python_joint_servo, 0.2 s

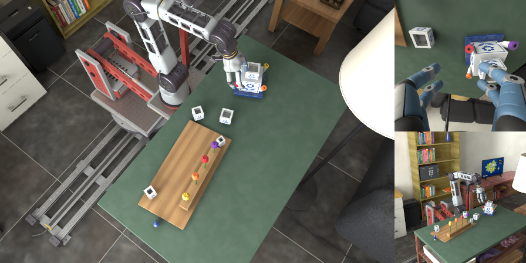R joints -3 -20 108 7 74 -111, 649 45 1020, 31 13 -94, -39 92 0, 68, tips 18 -43 147, 18 41 146, -18 41 146, -18 -42 147. Torso joints 108. Base. Camera 973 -659 2158, -26 32 -91, 81 59 -2
arm.servo_j([-0.045, -0.355, 1.881, 0.124, 1.297, -1.945])
arm.gripper.move(0.068)
arm.move_thumb(0.018, -0.043, 0.147)
arm.move_index(0.018, 0.041, 0.146)
arm.move_middle(-0.018, 0.041, 0.146)
arm.move_ring(-0.018, -0.042, 0.147)
torso.move(0.108)
base.move(0.000, 0.000, 0.000)

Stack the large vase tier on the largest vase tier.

arm.servo_j([0.139, -0.346, 1.931, 0.159, 1.283, -2.104])
arm.move_thumb(0.018, -0.041, 0.147)
arm.move_index(0.018, 0.042, 0.146)
arm.move_middle(-0.018, 0.042, 0.146)
arm.move_ring(-0.018, -0.043, 0.147)
